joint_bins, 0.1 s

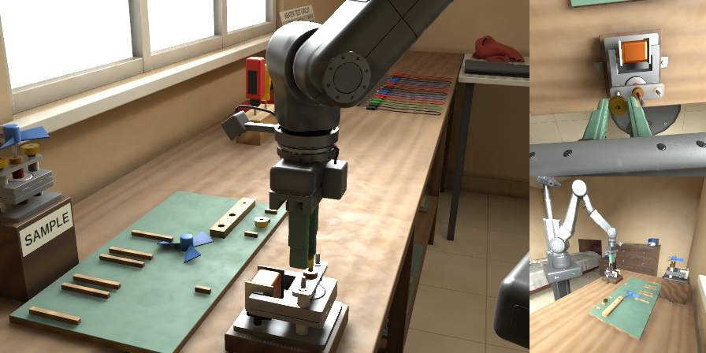R joints -57 33 101 0 45 37, 340 315 146, 0 0 -100, 34 -94 0, 24. Torso joints 491. Base. Camera -18 809 466, 61 -72 -35, -76 -65 0

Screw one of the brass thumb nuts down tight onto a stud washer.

128 130 128 128 126 128 0 128 128 128 128
